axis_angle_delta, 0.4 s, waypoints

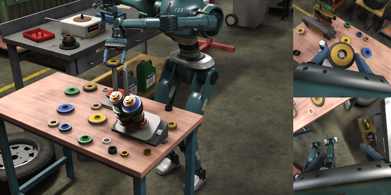R 280 -348 301, -1 0 -100, 0 -100 0, 110. L 534 0 245, 59 39 -70, 56 -83 0, 82. Base. Camera 1636 1449 985, -60 -66 -46, -73 68 -2

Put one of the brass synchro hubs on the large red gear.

right position: -0.1 0.0 0.0
left position: -0.2 0.0 -9.6; rotation: 0.44 -0.88 -0.19 0.2; gripper: 7.2
base: 0.0 0.0 0.0
